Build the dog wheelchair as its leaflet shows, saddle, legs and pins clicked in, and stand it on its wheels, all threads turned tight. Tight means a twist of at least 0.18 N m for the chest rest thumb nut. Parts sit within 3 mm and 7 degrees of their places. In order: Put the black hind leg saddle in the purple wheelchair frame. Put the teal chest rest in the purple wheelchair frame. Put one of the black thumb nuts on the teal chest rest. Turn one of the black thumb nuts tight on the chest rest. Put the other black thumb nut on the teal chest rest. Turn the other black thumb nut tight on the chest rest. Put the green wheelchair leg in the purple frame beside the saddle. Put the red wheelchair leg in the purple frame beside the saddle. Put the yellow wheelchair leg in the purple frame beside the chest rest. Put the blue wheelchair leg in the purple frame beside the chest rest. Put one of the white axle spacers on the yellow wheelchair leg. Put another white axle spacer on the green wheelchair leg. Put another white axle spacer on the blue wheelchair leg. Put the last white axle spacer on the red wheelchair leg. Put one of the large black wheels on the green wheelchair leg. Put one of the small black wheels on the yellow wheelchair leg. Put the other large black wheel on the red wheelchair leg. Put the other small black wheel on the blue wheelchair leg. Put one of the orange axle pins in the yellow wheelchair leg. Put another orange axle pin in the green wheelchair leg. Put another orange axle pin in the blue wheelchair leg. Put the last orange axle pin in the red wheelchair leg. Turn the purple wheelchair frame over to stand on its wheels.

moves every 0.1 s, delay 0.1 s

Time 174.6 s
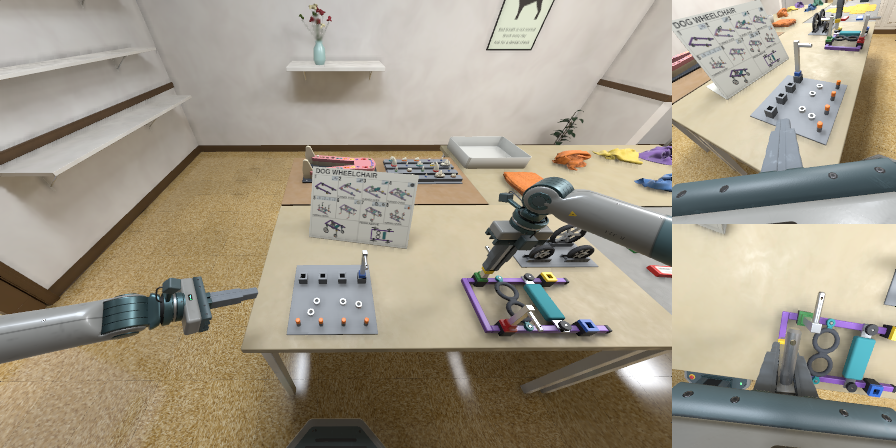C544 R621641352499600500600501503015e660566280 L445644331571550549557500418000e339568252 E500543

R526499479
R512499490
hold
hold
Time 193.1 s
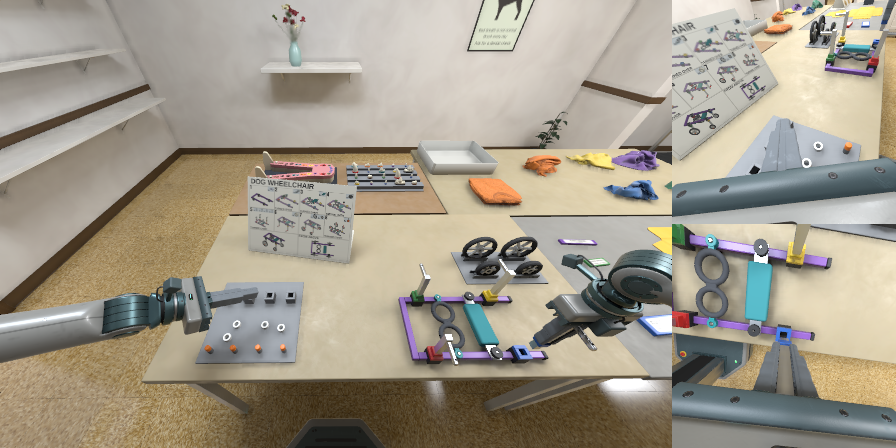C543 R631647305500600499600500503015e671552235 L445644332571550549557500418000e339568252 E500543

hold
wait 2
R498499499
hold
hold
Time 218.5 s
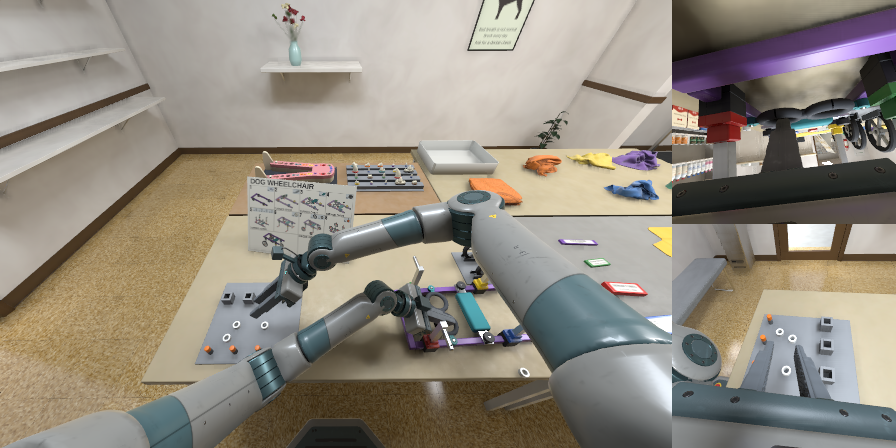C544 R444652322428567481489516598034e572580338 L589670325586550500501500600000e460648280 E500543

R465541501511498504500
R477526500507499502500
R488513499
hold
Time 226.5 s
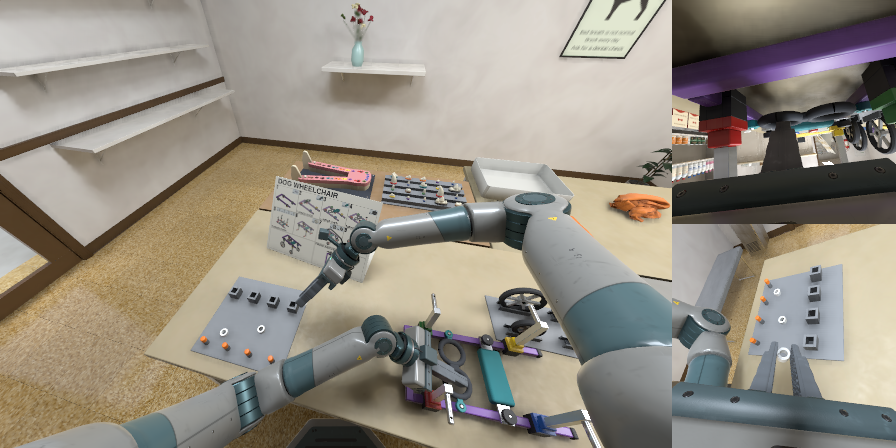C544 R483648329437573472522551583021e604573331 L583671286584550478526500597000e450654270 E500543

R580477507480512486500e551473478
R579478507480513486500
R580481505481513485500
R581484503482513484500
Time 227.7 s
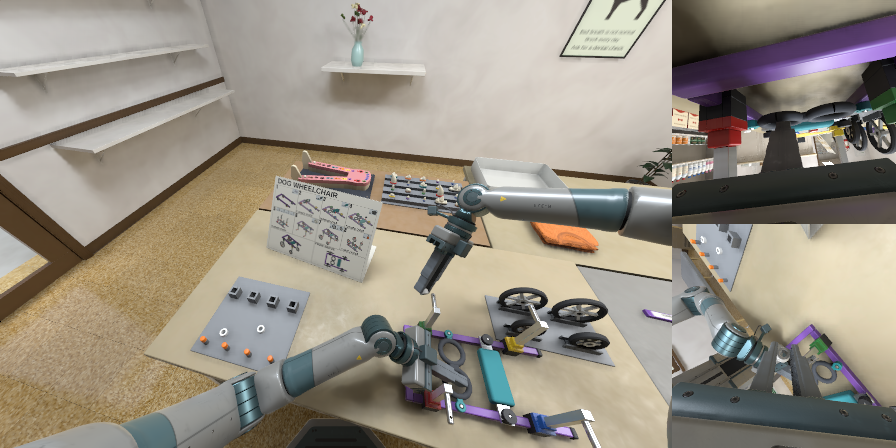C544 R562636330459578453579556524021e643553305 L583671287584550478526500597000e449654270 E500543

R582492482486513480500e520488472
R583491483487514480500e520489470
R583491483487514480500e517491473
R583491483488514479500e515494475
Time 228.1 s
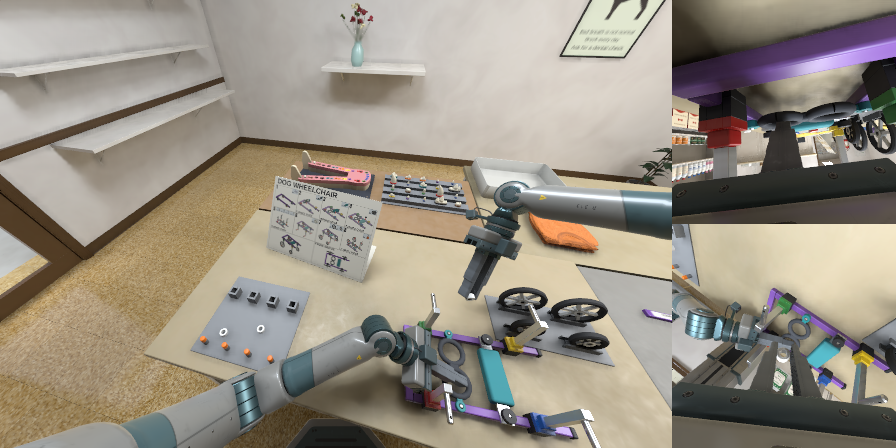C544 R590634325468578447592539503021e651549294 L583671287584550478526500597000e449654270 E500543

R583491482488513479500e513494476
R581492483489513479500e511494478 L499499499
R574496483491512480500
R563503484492510483500
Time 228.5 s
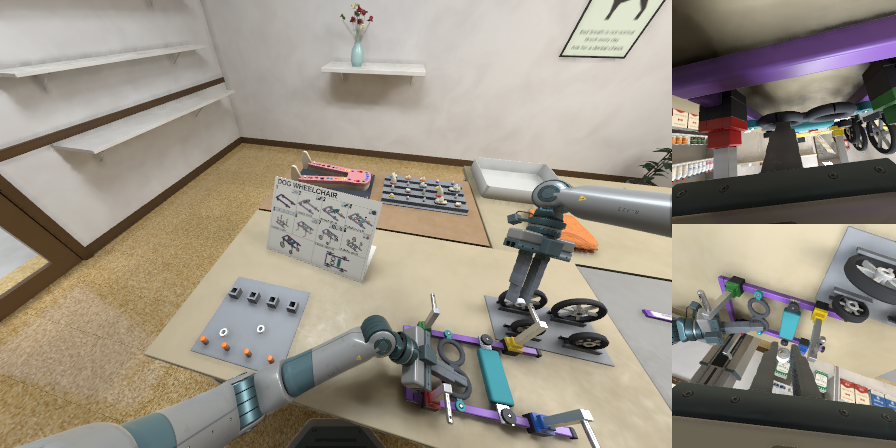C544 R618631320477578441597517483021e657547285 L583671287584550478526500597000e449654270 E500543

R546514485494507487500
R529524486496504491500
R514527489498502494500
R504524492
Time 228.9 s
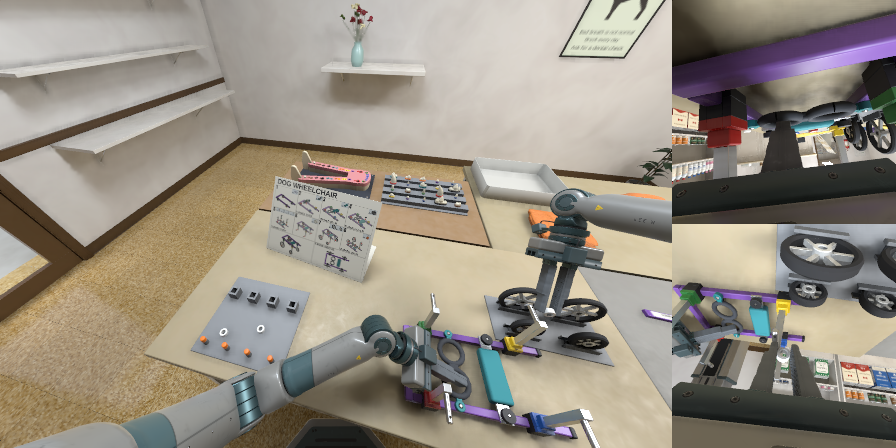C544 R633637316483577438597502475021e659549281 L583671287584550478526500597000e449654270 E500543

R501520493
hold
hold
hold
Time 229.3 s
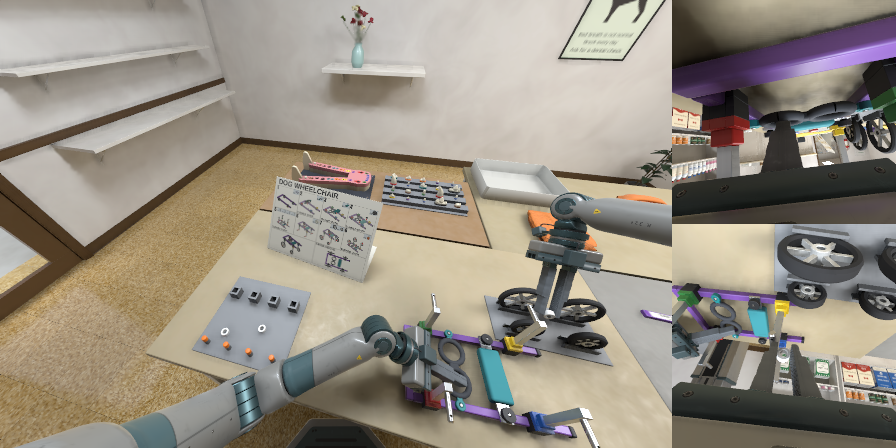C543 R634637317481576438597503475021e660550283 L584671287584550478526500597000e450654271 E500543

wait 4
L501499501
hold
hold
hold
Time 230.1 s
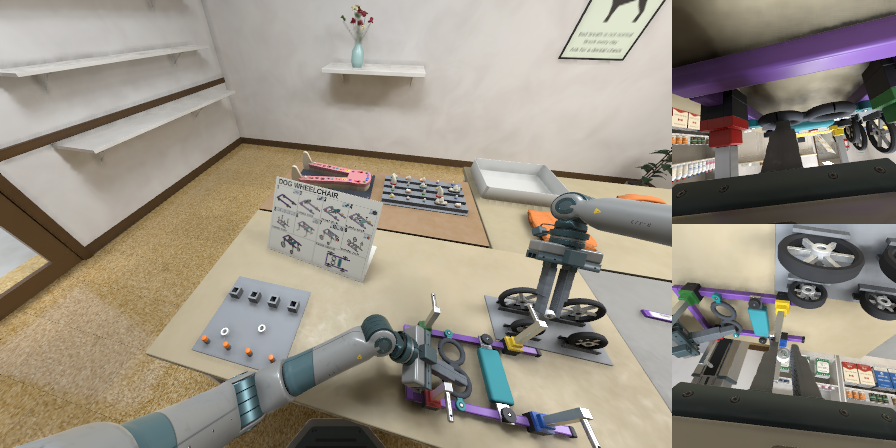C543 R634637317481576438597504474021e660550283 L584671288584550478526500597000e451654272 E500543

R514516491 L501492500
R529513489 L501483500
R553507486e507501483 L501469500
R571501485e507500483 L502457499
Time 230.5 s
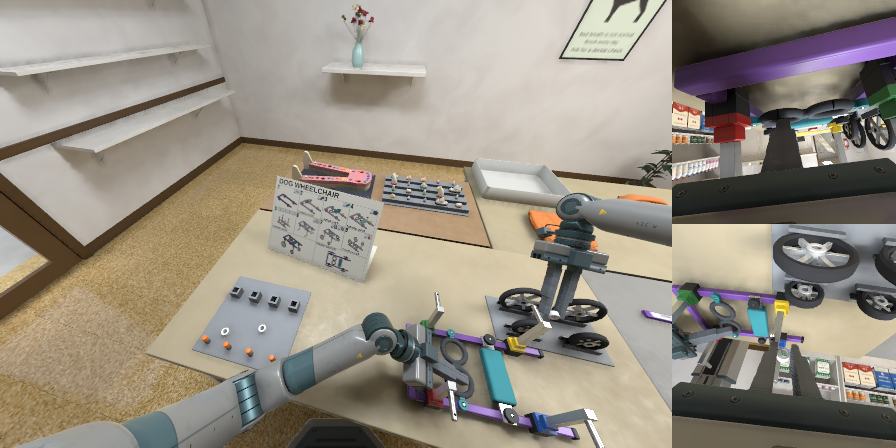C543 R638637316480576438596504474021e661551281 L584667288584550478526500597000e452654272 E500543

R576494490e504498489 L503444499
R568487499e499496501 L501437498
R543477512 L498440499
R519474522 L496452498
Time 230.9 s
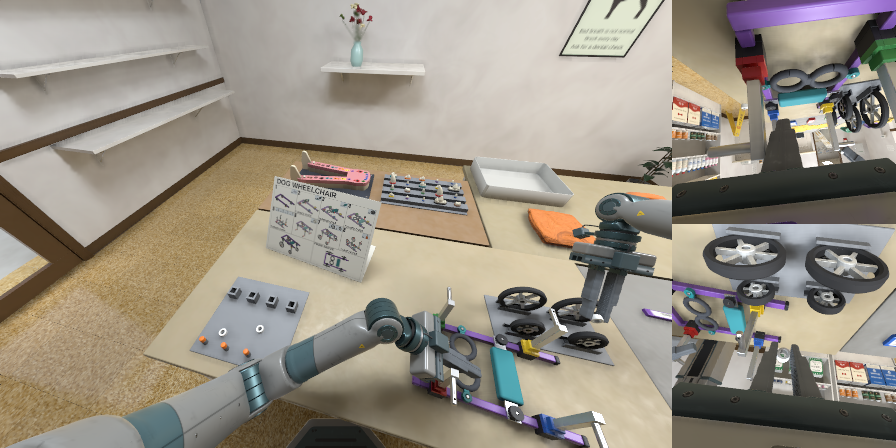C544 R661634314482577438596501473021e660550278 L583646287583551478525500597000e453650278 E500543

R491475533 L496471499
R470477540
R452479542 L500495499
R442481541
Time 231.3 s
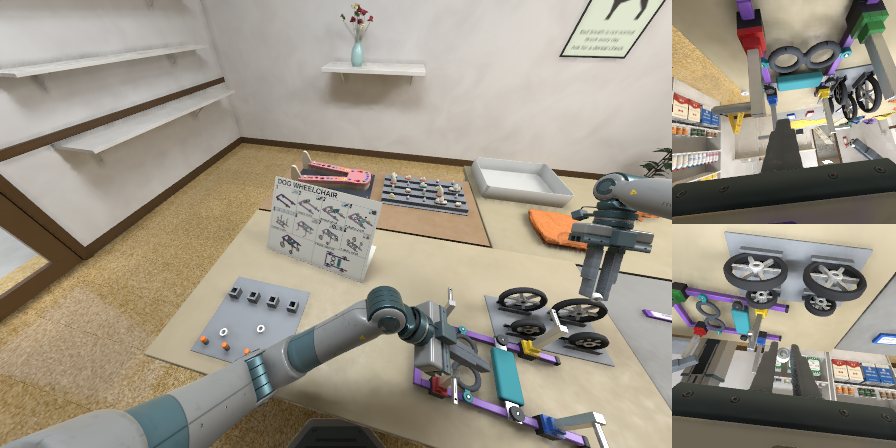C544 R658627325484577438597499474021e657548285 L583639287584550478525500597000e456648281 E500543

R444483534
R454487525e482493527
R472492514
R487496506
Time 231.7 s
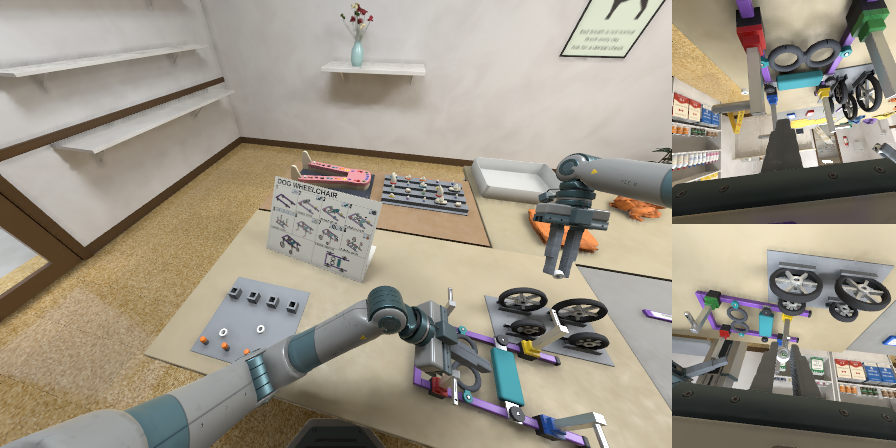C544 R641622336485577438597499475021e651545295 L583639287584550478526500597000e456648281 E500543

hold
hold
L499500499
hold
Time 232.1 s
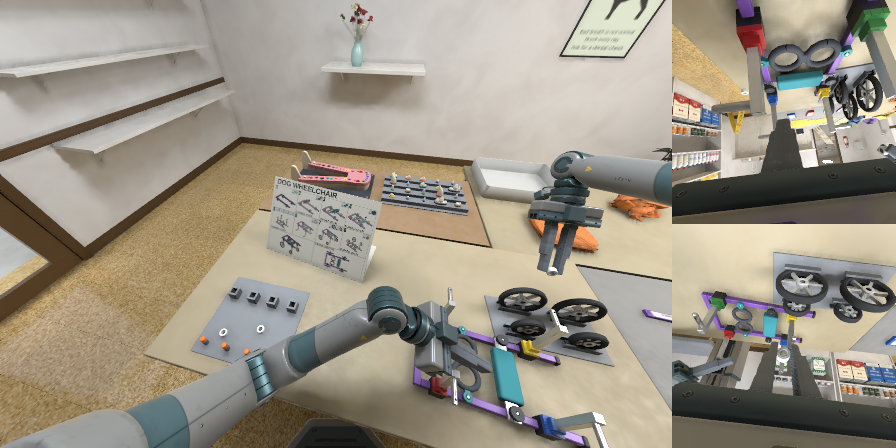C544 R639622337484577438597500474021e649544297 L583639287584550478526500597000e456648281 E500543

hold
hold
R498498499 L498500498
hold
hold
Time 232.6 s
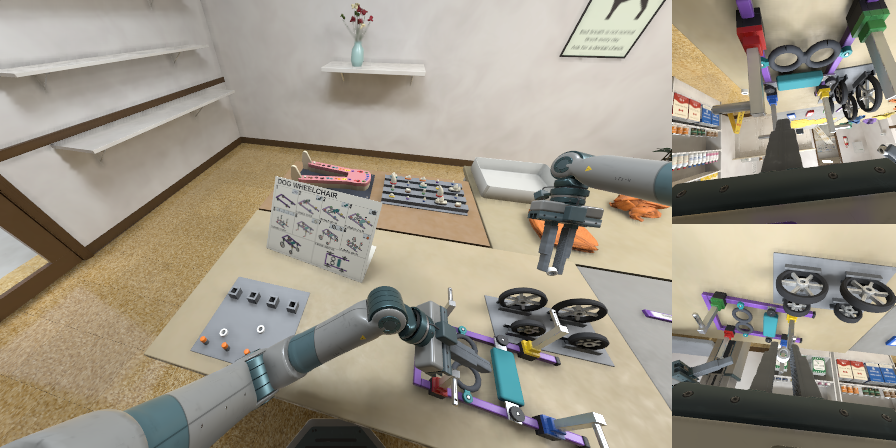C544 R639622337484577438597500474021e649544297 L583640287584550478526500597000e456648281 E500543

L498499499
hold
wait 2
B497501500
B486504501
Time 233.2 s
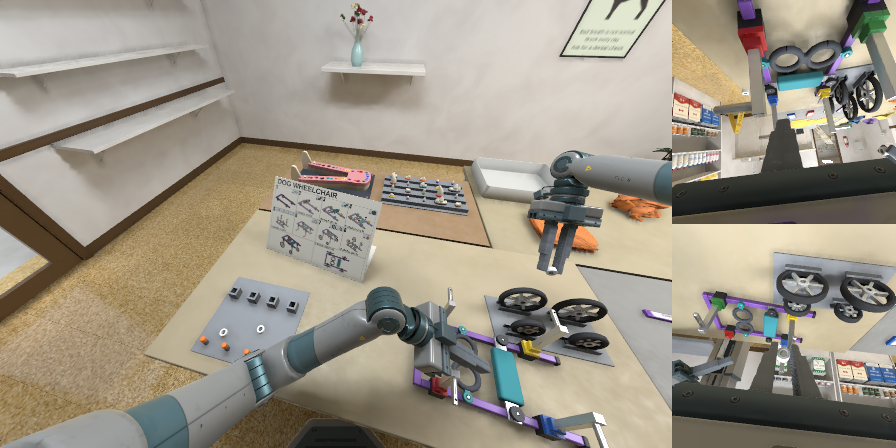C544 R639622337484577438597500474021e649544297 L583640287584550478526500597000e456648281 E500543

B471509501
R498496494501500500500 B457513501
B450515501
B451514502
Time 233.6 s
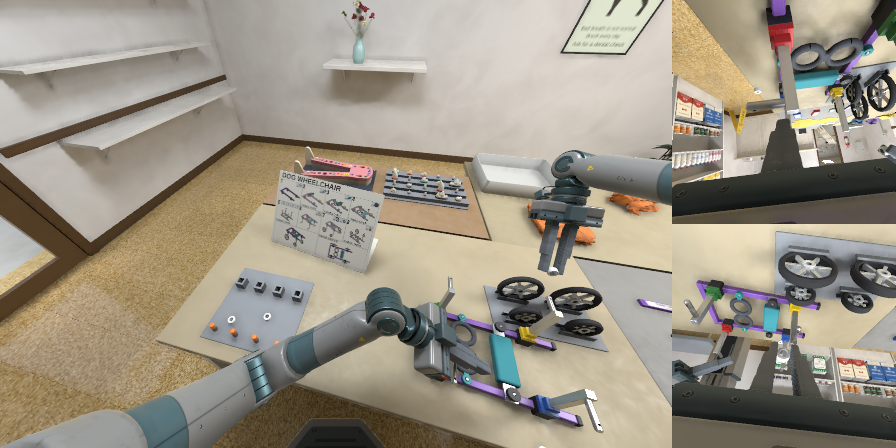C544 R638622336484577438597500474021e650543297 L582639285584550478526500597000e456648281 E500543

B460512502
B475507501
B491503500
hold
